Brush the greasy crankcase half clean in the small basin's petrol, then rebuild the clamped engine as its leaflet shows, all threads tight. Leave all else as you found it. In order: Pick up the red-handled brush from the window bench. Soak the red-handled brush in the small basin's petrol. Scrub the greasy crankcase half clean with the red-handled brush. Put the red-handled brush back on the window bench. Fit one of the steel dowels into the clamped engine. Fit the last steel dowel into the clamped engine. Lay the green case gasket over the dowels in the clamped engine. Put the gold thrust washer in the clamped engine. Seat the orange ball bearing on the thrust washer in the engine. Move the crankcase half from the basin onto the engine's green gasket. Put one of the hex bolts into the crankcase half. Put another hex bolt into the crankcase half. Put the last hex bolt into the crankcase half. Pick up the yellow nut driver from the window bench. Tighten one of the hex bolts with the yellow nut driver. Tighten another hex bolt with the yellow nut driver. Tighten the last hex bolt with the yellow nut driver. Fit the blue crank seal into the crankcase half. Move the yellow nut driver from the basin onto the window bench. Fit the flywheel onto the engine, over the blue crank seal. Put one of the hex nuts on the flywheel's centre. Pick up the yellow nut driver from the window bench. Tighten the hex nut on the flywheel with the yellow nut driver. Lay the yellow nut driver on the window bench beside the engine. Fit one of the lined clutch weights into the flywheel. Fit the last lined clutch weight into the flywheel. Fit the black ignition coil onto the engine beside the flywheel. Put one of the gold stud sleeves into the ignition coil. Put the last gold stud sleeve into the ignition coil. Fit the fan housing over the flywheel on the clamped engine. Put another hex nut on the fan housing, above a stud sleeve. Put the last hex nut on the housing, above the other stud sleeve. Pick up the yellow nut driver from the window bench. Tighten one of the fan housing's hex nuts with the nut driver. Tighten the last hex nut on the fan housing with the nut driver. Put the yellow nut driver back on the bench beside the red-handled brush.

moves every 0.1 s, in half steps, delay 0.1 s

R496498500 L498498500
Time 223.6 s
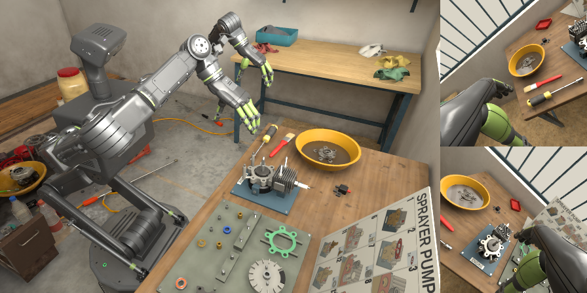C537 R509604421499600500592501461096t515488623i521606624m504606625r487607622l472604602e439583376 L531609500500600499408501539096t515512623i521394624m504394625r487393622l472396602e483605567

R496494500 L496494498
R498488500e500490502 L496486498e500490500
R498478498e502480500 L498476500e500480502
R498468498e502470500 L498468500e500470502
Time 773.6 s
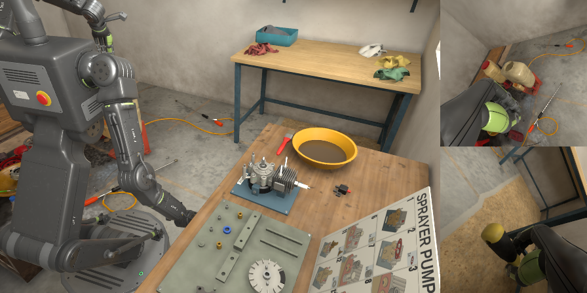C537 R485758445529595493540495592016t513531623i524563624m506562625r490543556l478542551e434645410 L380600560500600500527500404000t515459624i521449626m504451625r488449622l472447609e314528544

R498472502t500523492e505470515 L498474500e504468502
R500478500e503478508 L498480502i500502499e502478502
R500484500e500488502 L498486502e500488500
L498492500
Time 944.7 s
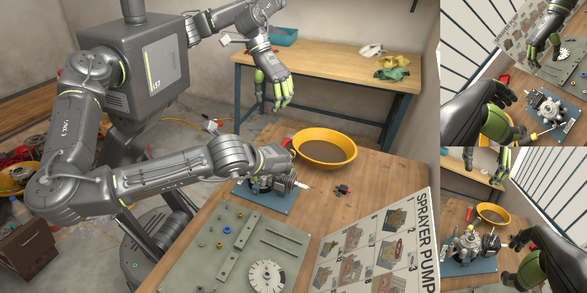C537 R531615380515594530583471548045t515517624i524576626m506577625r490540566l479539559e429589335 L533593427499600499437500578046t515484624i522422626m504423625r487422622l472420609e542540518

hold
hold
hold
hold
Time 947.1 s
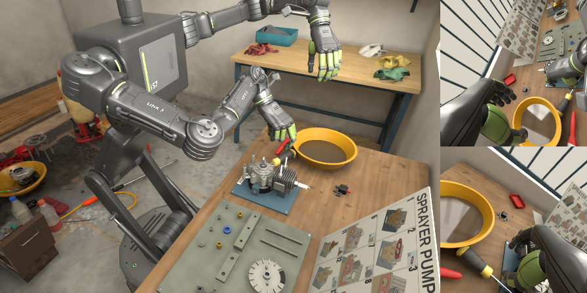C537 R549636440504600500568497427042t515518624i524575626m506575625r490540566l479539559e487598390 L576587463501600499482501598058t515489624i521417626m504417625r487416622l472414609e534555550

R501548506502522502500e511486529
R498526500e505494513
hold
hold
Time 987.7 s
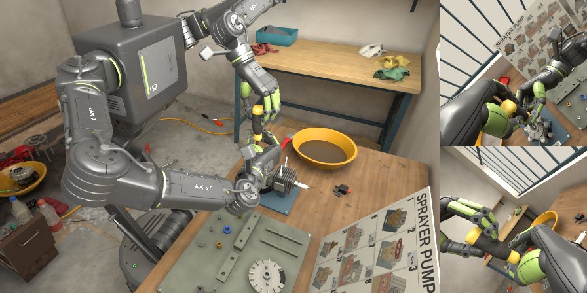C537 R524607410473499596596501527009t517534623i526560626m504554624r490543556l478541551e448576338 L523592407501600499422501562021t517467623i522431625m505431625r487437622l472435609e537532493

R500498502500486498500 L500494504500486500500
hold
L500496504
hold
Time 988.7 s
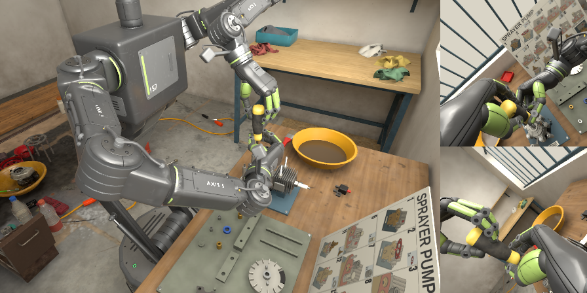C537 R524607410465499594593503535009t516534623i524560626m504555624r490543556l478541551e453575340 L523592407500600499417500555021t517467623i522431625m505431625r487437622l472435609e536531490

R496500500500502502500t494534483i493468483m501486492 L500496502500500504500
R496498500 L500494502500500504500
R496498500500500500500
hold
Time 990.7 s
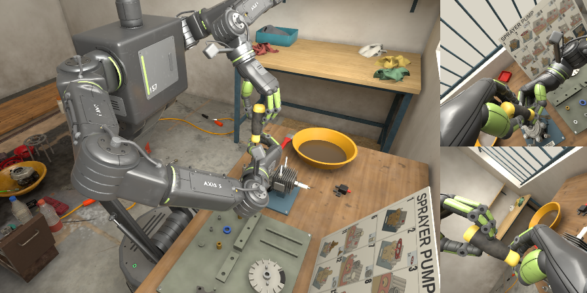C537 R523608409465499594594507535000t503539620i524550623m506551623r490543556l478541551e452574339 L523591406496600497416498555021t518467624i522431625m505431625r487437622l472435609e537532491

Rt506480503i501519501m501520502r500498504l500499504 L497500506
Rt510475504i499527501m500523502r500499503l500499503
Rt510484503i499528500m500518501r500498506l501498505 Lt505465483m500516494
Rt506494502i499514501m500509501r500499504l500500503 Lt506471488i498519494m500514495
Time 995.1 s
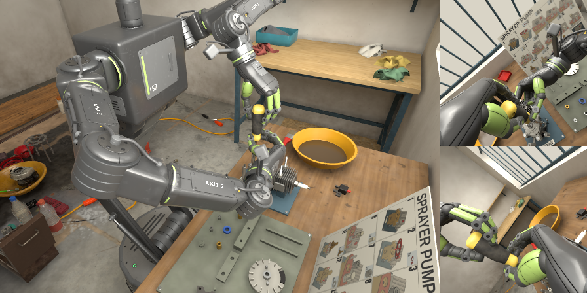C537 R524606407466499594594506534018t515529624i524562625m507563625r490541557l478541553e452573340 L523592406495600498417497555024t518469624i521430626m504430625r487437622l472435609e537533491

Lt499513500i499490500m500489500r500486500l500487500
Lt498515500i500489500m500489500r500486500l500487500
Rr499501499 Lt498511500i501495499m500496500
Lt499504500i501501499m500501500r500497500
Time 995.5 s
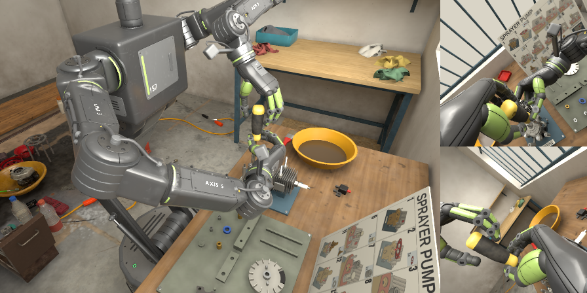C537 R524606407465499594594506535018t515529624i524562625m507563625r490541557l478542551e452573340 L523592407495600498417497555048t516483624i520419626m504419625r487422622l472421610e537532491

Lt499501500i500502500
hold
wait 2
R500498502498502500500 L500500502500500498500
R498498502498506500500 L500500502500502496500
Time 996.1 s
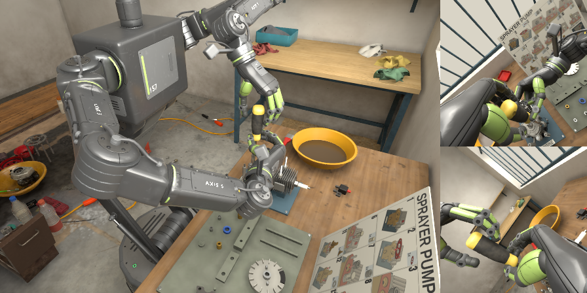C537 R524606407465499594594506535018t515529624i524562625m507563625r490542556l478542551e452573340 L523592407495600498417497555049t515485624i521421625m504421625r487421622l472420610e537533491

R498498502498510500500 L500500502502502496500
R498498502498512500500 L500500502502502496500
R498500500498510500500 L500500502503500494500
R498500500498508500500 Le494492495
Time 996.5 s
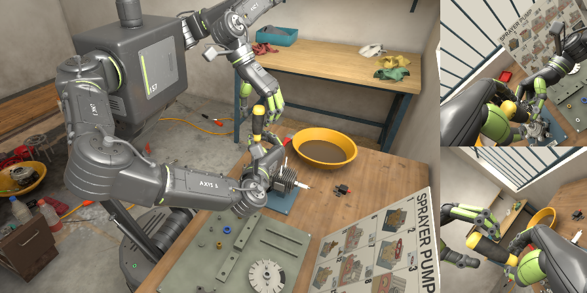C537 R525606407472500596596506528018t515529624i524562625m507563625r490542556l478542551e449573338 L523592406498600499417499556049t515485624i521421625m504421625r487421622l472420610e536532491

R498498502498506500500 L500500504500502498500
R500498504498506500500 L500500504500502498500
R500498504
hold
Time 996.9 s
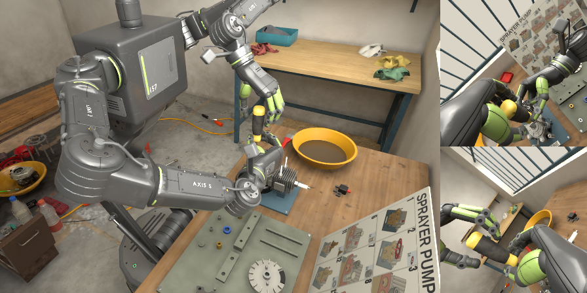C537 R525607407477502597597507523018t515529624i524562625m507563625r490542556l478542551e447573337 L523593406500600500418500557049t515485624i521421625m504421625r487421622l472420610e536531490

hold
hold
R498500502
hold
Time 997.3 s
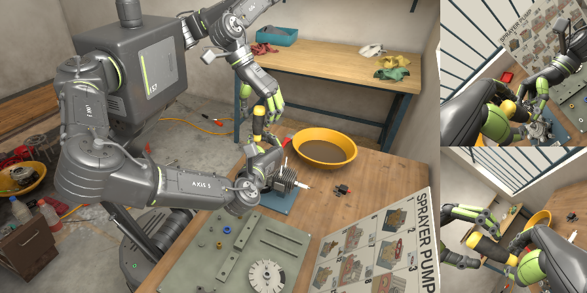C537 R525607406477502597597507523018t515529624i524562625m507563625r490542556l478542551e447573337 L523593406500600500418500557049t515485624i521421625m504421625r487421622l472420610e535531490

R500502502
R500504502
R498504502
R498506502
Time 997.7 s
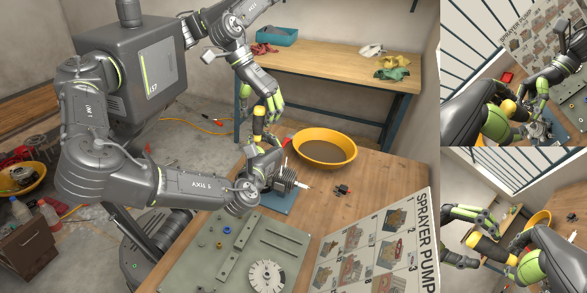C537 R525607406477501597597506523018t516529624i525562625m507563625r490542556l478542551e447573337 L523593406500600500418500557049t515485624i521421625m504421625r487421622l472420610e535531490

R498508502
R500510502
hold
R498510504
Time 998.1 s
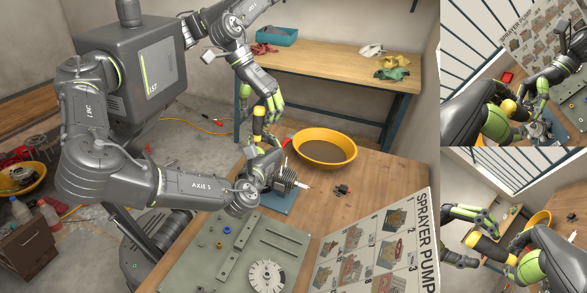C537 R525607406477501597597506523018t517529624i525562625m507563625r490542556l478542551e447574337 L523593406500600500418500557049t515485624i521421625m504421625r487421622l472420610e535531490

hold
hold
hold
R498506502
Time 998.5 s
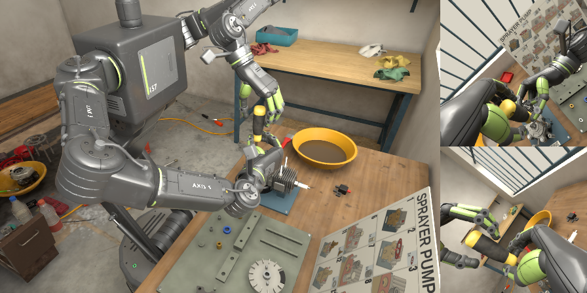C537 R525607406477501597597506523018t517529624i525562625m507563625r490542556l478542551e447574337 L523593407500600500418500557049t515485624i521421625m504421625r487421622l472420610e536531490

R498504502
R498502502
R498500502
R498498502
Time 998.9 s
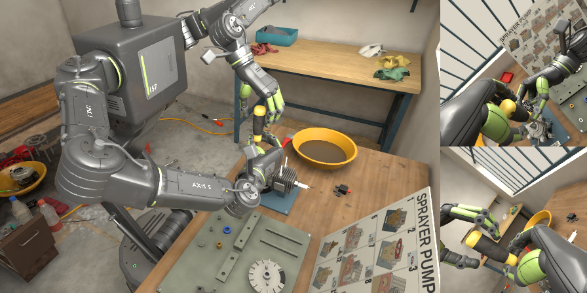C537 R525607406477501597597506523018t517529624i525562625m507563625r490542556l478542551e447573337 L523593406500600500418500557049t515485624i521421625m504421625r487421622l472420610e536531490

hold
R498498504
hold
Rt502527490m498485493r500501500
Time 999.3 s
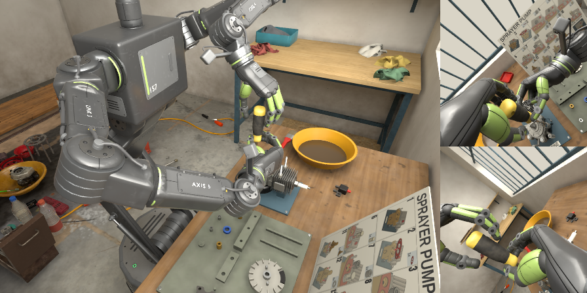C537 R525607406477501597597506523018t516529624i525562625m507563625r490542556l478542551e447573337 L523593406500600500418500557049t515485624i521421625m504421625r487421622l472420610e535531490

hold
hold
hold
R500496502
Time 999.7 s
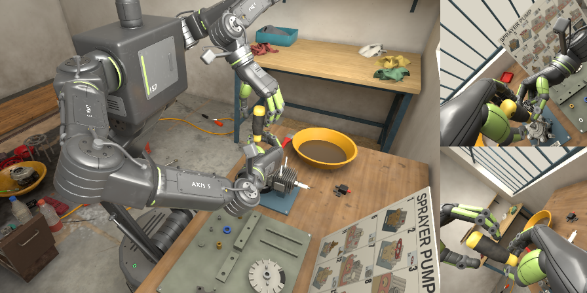C537 R525607406477502597597506523018t515529624i525562625m506563625r490543556l478542551e447573337 L523593406500600500418500557049t515485624i521421625m504421625r487421622l472420610e535531490

hold
R498496500
hold
R498498502
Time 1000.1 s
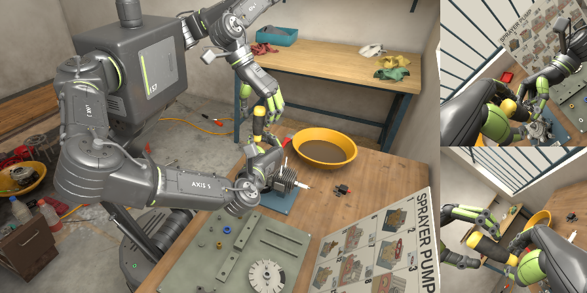C537 R525607406477502597597507523018t515529624i524562625m506563625r490543556l478542551e446573337 L523593406500600500418500557049t515485624i521421625m504421625r487421622l472420610e535531490

hold
hold
hold
R499498506
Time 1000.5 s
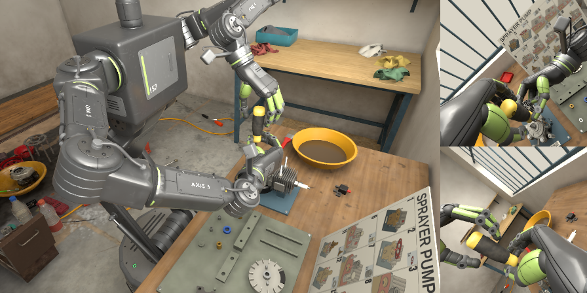C537 R525607406477502597597507523018t515529624i524562625m506563625r490543556l478542551e446573337 L523593406500600500418500557049t515485624i521421625m504421625r487421622l472420610e535531490

hold
hold
hold
R500498504
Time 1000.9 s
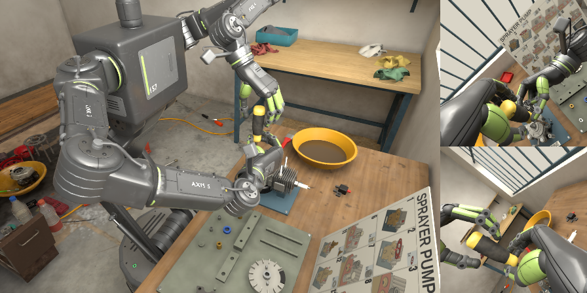C537 R525607406477502597597507523018t515529624i524562625m506563625r490543556l478542551e447573337 L523593406500600500418500557049t515485624i521421625m504421625r487421622l472420610e535531490

R499498506
hold
hold
R498498504
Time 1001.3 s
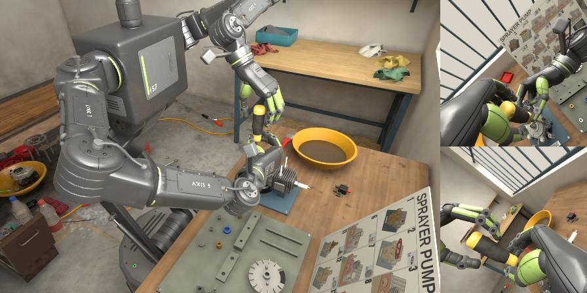C537 R525607407477502597597507523018t515529624i524562625m506563625r490543556l478542551e447573337 L523593406500600500418500557049t515485624i521421625m504421625r487421622l472420610e535531490

hold
hold
R500496502
hold
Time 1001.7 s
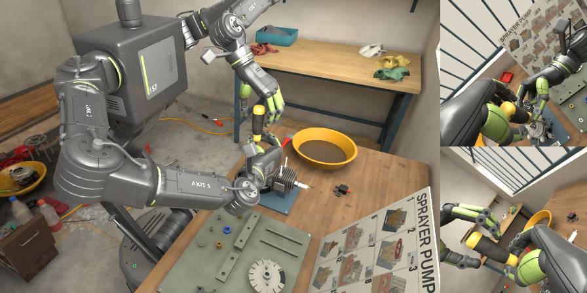C537 R525607407477502597597507523018t515529624i524562625m506563625r490543556l478542551e447573337 L523593406500600500418500557049t515485624i521421625m504421625r487421622l472420610e535531490

R500494502
Ri497485494
R498494504
hold
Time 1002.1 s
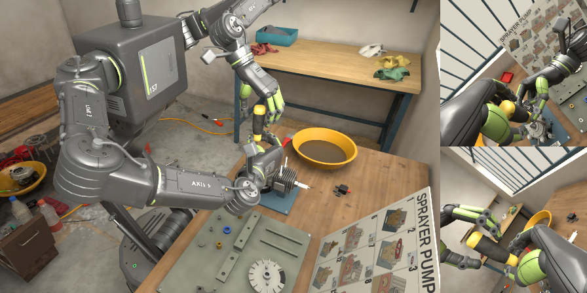C537 R525606406477502597597507523018t515529624i524562625m506563625r490543556l478542551e447573337 L523593406500600500418500557049t515485624i521421625m504421625r487421622l472420610e535531490

hold
hold
R500498502
hold
hold
R500498504
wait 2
R500496502
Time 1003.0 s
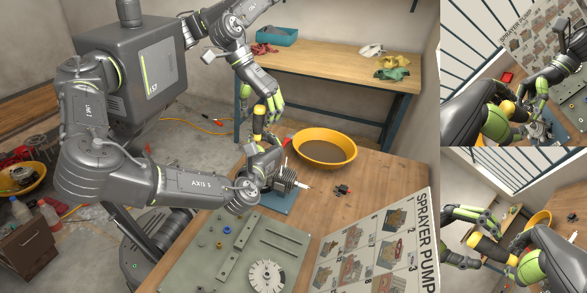C537 R525606406477502597597507523018t515529624i524562625m506563625r490543556l478542551e447573337 L523593406500600500418500557049t515485624i521421625m504421625r487421622l472420610e535531490

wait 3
R500500504
hold
R498500504
R498502502
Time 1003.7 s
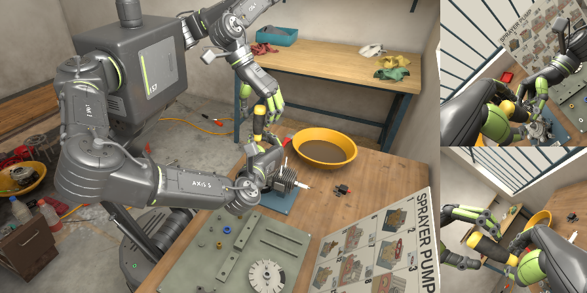C537 R525606407477502597597507523018t515529624i524562625m506563625r490543556l478542551e447573337 L523593406500600500418500557049t515485624i521421625m504421625r487421622l472420610e535531490

R498502502
R500502504
R500500504
hold
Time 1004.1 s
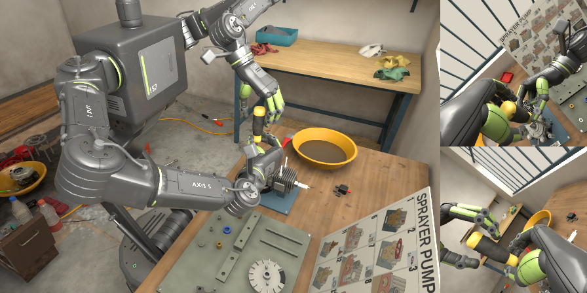C537 R525607407477502597597507523018t515529624i524562625m506563625r490543556l478542551e447573337 L523593406500600500418500557049t515485624i521421625m504421625r487421622l472420610e535531490

hold
R498498502
R498500502
R498502504
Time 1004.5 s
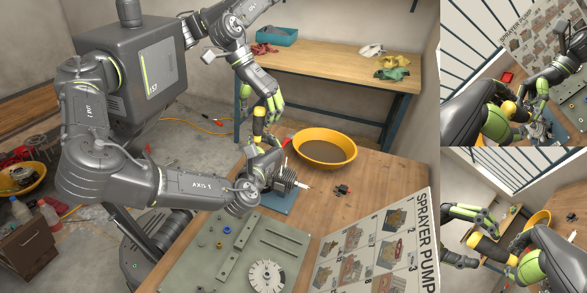C537 R525607406477502597597507523018t515529624i524562625m506563625r490543556l478542551e447573337 L523593406500600500418500557049t515485624i521421625m504421625r487421622l472420610e535531490

hold
R500500504
hold
hold
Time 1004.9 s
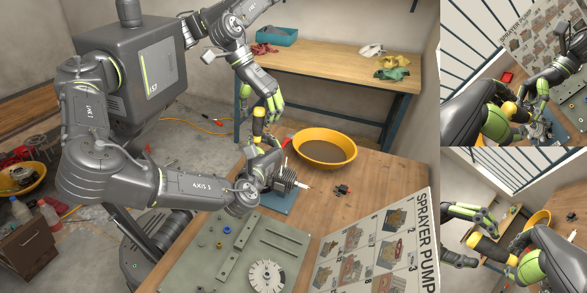C537 R525608407477502597597506523018t515529624i524562625m506563625r490543556l478542551e447574337 L523593406500600500418500557049t515485624i521421625m504421625r487421622l472420610e535531490

Lt500495500i500505500m500505500r500506500l500504500
hold
Lt500495500i500505500m500504500r500506499l500504500
Lt500496500i500505500m500504500r500506499l500504500
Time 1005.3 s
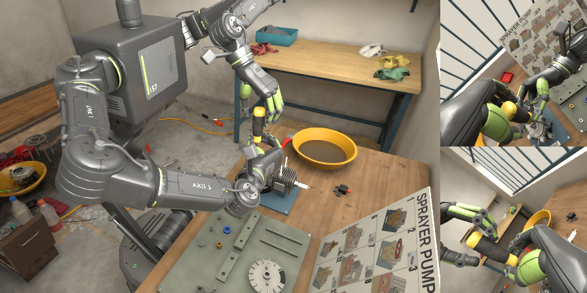C537 R525608407477502597597506523018t515529624i524562625m506563625r490543556l478542551e447574337 L523593406500600500418500557040t515481624i521426625m504426625r487426622l472423609e535531490

Lt500496500i500505500m500504500r500506500l500504500
Lt500496500i500505500m500504500l500504500
Lt500496500i500501500m500504500r500505500l500505500
Lt500496500m500504500r500505500l500505500
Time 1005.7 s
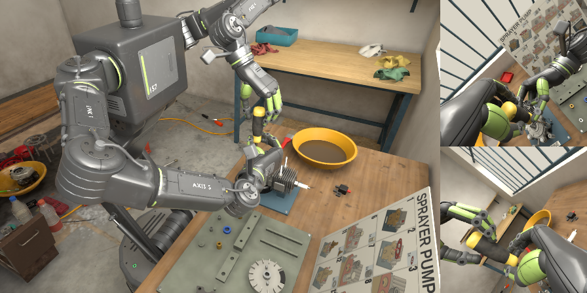C537 R525608407477501597597506523018t515529624i524562625m506563625r490543556l478542551e447574337 L523593406500600500418500557031t515476624i521431626m504430625r487433622l472428610e535531490

Rt502526490m500484492 Lt500496500m500502500r500505500l501506500
Lt499496500m500499500r500505500l501506500
Lt499496500r500505500l500506500
Rm498485493 Lt500493498i500505499m500503499r500498500l500500499
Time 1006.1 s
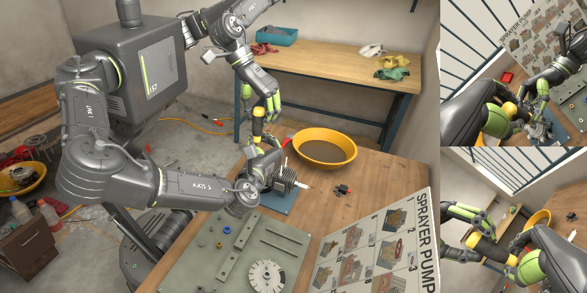C537 R525608407477502597597507523018t515529624i524561625m508562625r490543556l478542551e447574337 L523593406500600500418500557027t515472625i521430626m504431625r487439622l473436610e535531490

Lt502479493i500513497m500509498l500498500
Lt504468486i500520494m500512496
Lt504466484i499521493m500512495
Lt504466484i499522493m500514495r500501500l500501500
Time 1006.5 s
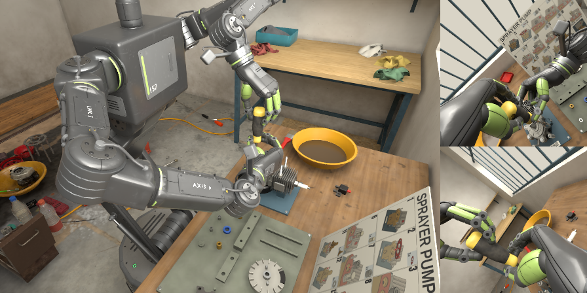C537 R525608407477502597597507523018t515529624i524561625m508562625r490543556l478542551e447574337 L523593406500600500418500557022t516469624i522432625m504432625r487437622l472435609e535531490

Lt504466484i499522492
Lt504465483i499523492
Lm501515495
Lt504464482i498523492
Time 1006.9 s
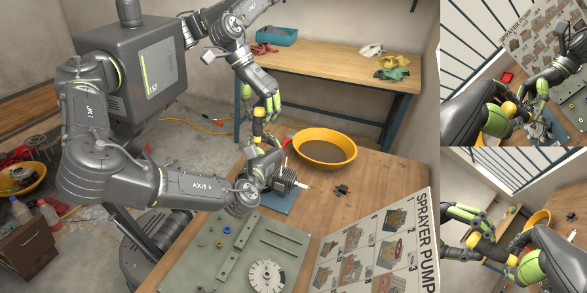C537 R525608407477502597597507523018t515529624i524561625m508562625r490543556l478542551e447574337 L523593406500600500418500557021t516468624i522432625m503432625r487438622l472436609e535531490

Lt504463481i498524491m501515494
hold
hold
hold
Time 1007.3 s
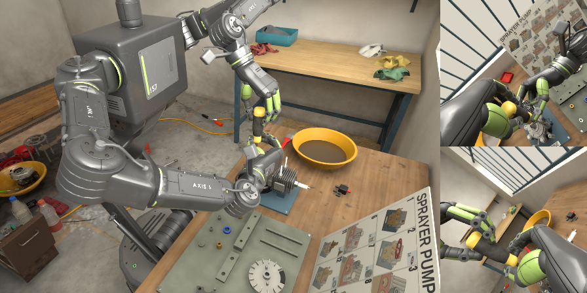C537 R525608407477502597597507523018t515529624i524561625m508562625r490543556l478542551e447574337 L523593406501600500418500557021t516468623i522432625m503432625r487438622l472436609e535531490

hold
hold
R496498502500512500500t503537484i496480492m497480490 L500496504500512500500
R494498501500526500500t504539482i496479491m497479489 L500496504500526500500
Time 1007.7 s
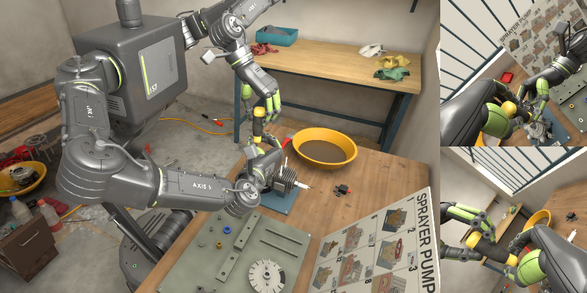C537 R525608407478502598597507522018t515529624i524561625m508562625r490543556l478542551e447574337 L523593406501600500419500558021t516468623i522432625m503432625r487438622l472436609e535531490

R492500501500534500500t504540481 L498496504500534500500
R490500503500538500500m499478488 L498496502500538500500
R492500503498536500500 L498496502500536502500
R494500503498532502500 L498496502498532502500
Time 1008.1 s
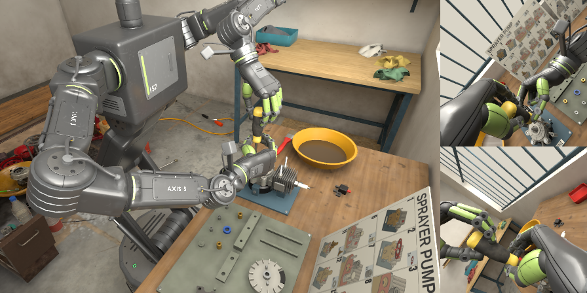C537 R524607406504501600600506496017t514530624i523562625m503562625r490543556l478542551e436577334 L523593407501600501436500577021t518468624i521432625m503433625r487438622l472436609e538534495

R498502504500526502500 L498496502498526500500e506508519
R499502506500520502500t505537483i497477490m503478488 L498496502498520500500t499464482
R500502504
R502502504498506500500 L496496502500504502500
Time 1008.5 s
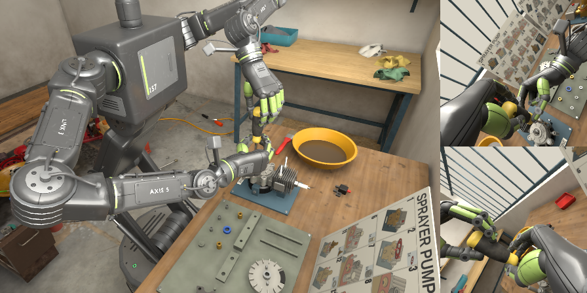C537 R524607406519501598598507481016t515531623i523562626m503562625r490543556l478542551e426583333 L524593407501600500449500586020t520468624i521432625m503434625r487438622l472436609e540537500

Lt497463482
hold
R502500504500504502500t503536483 L496496500498502500500
R501500506500512502500 L496496502500510500500t496464482m502513495
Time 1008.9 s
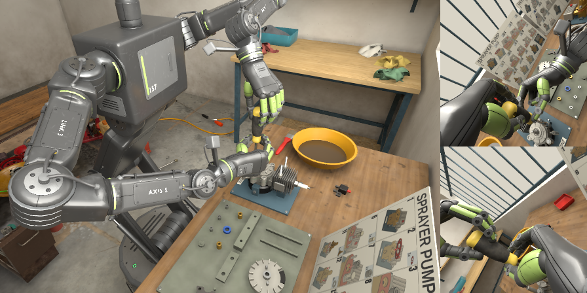C537 R524608406521502598598506479016t515531623i522562626m505562625r490543556l478542551e426584333 L523593407500600500450500587020t520468624i521432625m503434625r487438622l472436609e540537500

R499500508500520500500 L496496502500520500500
R499500508500522500500 L496496502498522500500
R499500512500520500500 L496496502498522502500t494463482
R499500512498520500500 L496496500500522502500
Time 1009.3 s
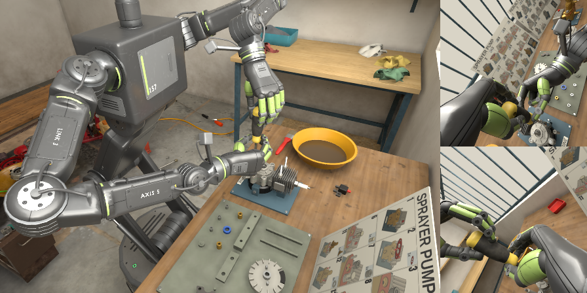C537 R524608406531501595595507469016t515531623i522562626m505562625r490543556l478542551e420592335 L524593407501600500459500591020t520468624i521432625m504434625r487438622l472436609e541539502

R501498512498520500500t502536484m500477487e460610556 L496496500500522502500
R501498510500522500500e463614569 L496496500498522500500
R501500508502516500500e476580556 L494496499498516500500
Lt493462481
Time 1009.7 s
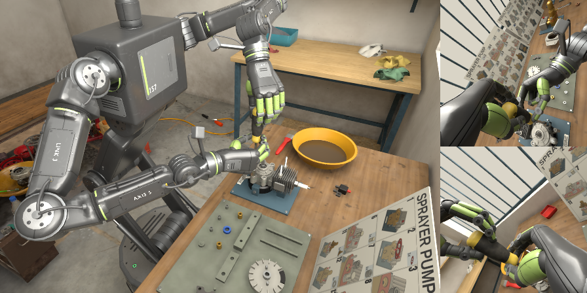C537 R524608406546502589589507454016t515531623i522562626m505563625r490543556l478542551e411611344 L524593407501600500475500597020t520469624i521433625m504435625r487438622l472436609e542541504

R503500506500504500500
R503500506
Lt492462481
R503500508500500500500
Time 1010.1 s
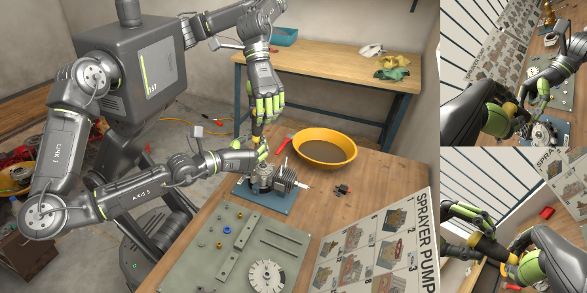C537 R524608406547502588588507453016t515531623i522562626m505563625r490543556l478542551e410614347 L523593407501600500475500597021t520469624i521433625m504435625r487438622l472436609e542542504

R505500511500494500500t501535484i498476489 L496496500500496502500
R507500511500486500500 L496496500500486502500t491462481
R507498509500482500500 L496496500498484500500
R507492507500482498500 L498498498498484500500
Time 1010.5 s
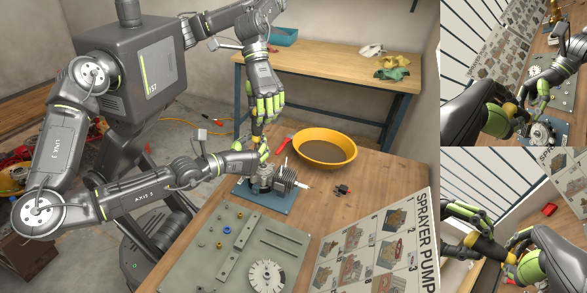C537 R524609406540502592591508460015t518530624i531560625m505560624r490543556l478542551e413607342 L523593407500600501468500595021t518470624i521433625m504435625r487438622l472436609e542541503

R506492505500484496500t498538483m500480489e545420468 L498498500500484500500
R504492504500486496500e536440482 L498496502500486500500t493462480i499522492
R502492504t498539482e523468492 L498496502498492500500
R502492504498496498500t498540481i489477489m502487492e510490499
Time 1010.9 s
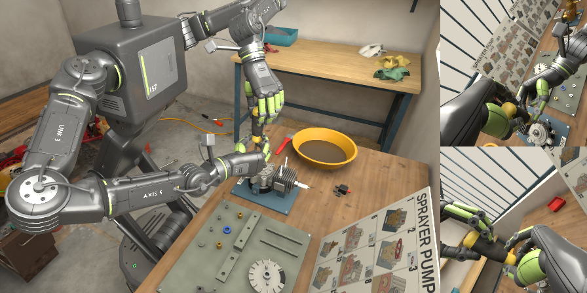C537 R524608406529502596595508470013t518529624i531559625m502554622r490543556l478542551e422588334 L523593407500600500457500590021t515469624i520433625m504433625r487438622l472436609e541539501

Re504500500 L500498502500500498500
Rm501487492
Rt493539481i496476489m498490495 Lt496463482m502515494
Rt498530488i498481492m498493496 L498496504
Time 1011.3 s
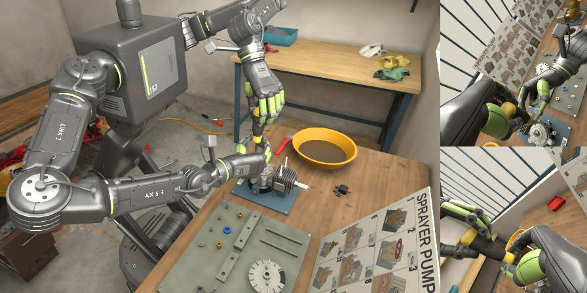C537 R525610406529503596595509471014t522529624i523562625m508555622r490543556l478542551e423587334 L523593406501600500456500590021t514469624i520433625m504433625r487438622l472436609e541539501

Rt497511497i498494498m500498499
Rt500499500i497501500m501501500
Rt500497500i499503500m501503500
Rt500495500i499504500m501505500
